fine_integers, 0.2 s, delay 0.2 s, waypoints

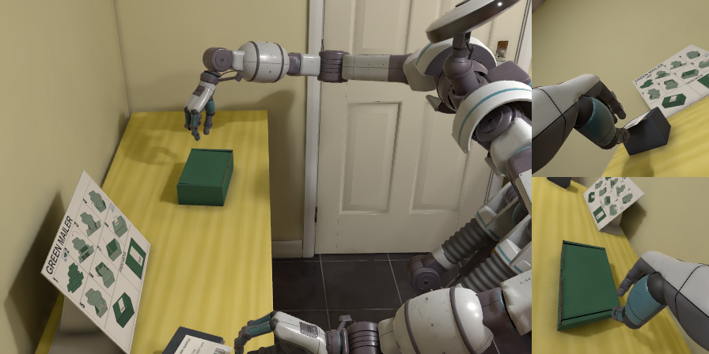R 865 -346 946, 0 1 -100, 70 71 1, 12, tips 21 35 152, 24 81 156, 9 54 92. L 749 587 898, 83 -6 -56, -56 4 -83, 20, tips 21 -38 153, 30 -78 155, 6 -78 154. Base. Camera 765 1513 1902, -5 -85 -52, -100 7 -1
86457,-34589,94575,-11934,-29013,-189,1154,2083,3538,15244,2442,8066,15584,891,5398,9230,74870,58710,89784,-15776,16977,-9042,1977,2135,-3766,15327,2954,-7783,15496,591,-7783,15414,0,0,0

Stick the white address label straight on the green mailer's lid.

86437,-34619,94583,-11933,-29011,-200,956,2112,3602,15255,2318,7886,15510,889,5414,9260,78930,58715,88030,-15328,16344,-9526,2001,2159,-3733,15326,2952,-7784,15498,593,-7798,15422,8,9,-1
